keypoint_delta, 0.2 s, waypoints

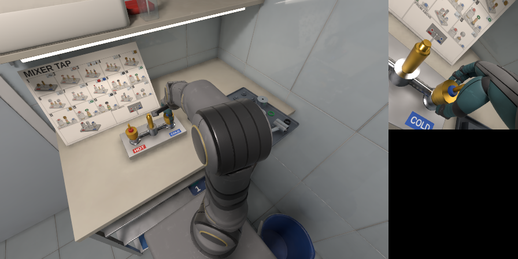R -103 509 501, 0 100 -1, -41 1 91, 48, tips 13 9 104, 20 69 105, 5 69 105. Base. Head -34 50. Camera 591, 0 76 64, 100 0 0

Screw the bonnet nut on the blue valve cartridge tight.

R499499501521501510477500491t500500500i500500500m500501500 B500500500 E499500
